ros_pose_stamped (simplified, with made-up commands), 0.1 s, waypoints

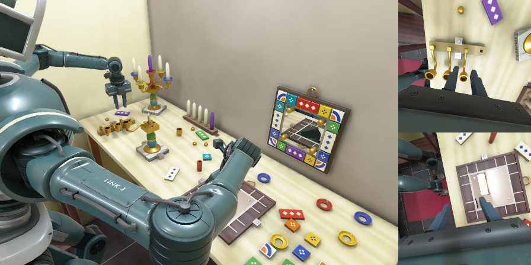R 417 -334 152, 0 42 -91, 100 0 0, 67. L 493 401 140, 0 5 -100, 99 -13 0, 28. Base. Camera 2 -711 707, 57 63 -53, 74 -67 1
right_pose: {position: {x: 0.4170, y: -0.3336, z: 0.1522}, orientation: {x: -0.692, y: -0.690, z: -0.151, w: 0.152}}
right_gripper: {position: 0.0669}
left_pose: {position: {x: 0.4928, y: 0.4015, z: 0.1400}, orientation: {x: -0.751, y: -0.659, z: -0.020, w: 0.019}}
left_gripper: {position: 0.0280}
base: {forward: 0.0000, left: 0.0000, turn_left: 0.000}

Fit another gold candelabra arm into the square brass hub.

right_pose: {position: {x: 0.4171, y: -0.3336, z: 0.1517}, orientation: {x: -0.691, y: -0.691, z: -0.151, w: 0.152}}
left_pose: {position: {x: 0.4914, y: 0.4297, z: 0.1000}, orientation: {x: -0.711, y: -0.703, z: -0.019, w: 0.019}}
base: {forward: -0.0007, left: 0.0000, turn_left: 0.000}
